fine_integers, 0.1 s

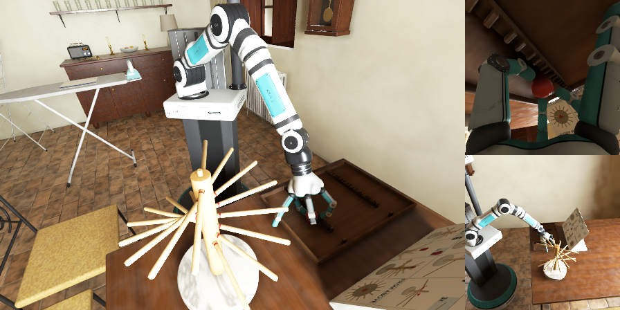R 494 539 27, 33 28 -90, 69 58 44, 48, tips 0 -32 133, 112 -36 130, 19 26 133, -19 26 133, -113 -36 129. Base. Camera 1008 452 589, -80 -24 -55, -24 97 -7
49365,53902,2698,12126,26262,6044,4829,0,-3229,13279,11192,-3639,13005,1904,2598,13349,-1873,2586,13289,-11260,-3650,12902,0,0,0

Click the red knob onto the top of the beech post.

49372,53906,2691,12127,26262,6045,3952,0,-2732,13278,11330,-3642,12860,1605,2298,13250,-1574,2186,13289,-11253,-3614,12927,-1,-3,0
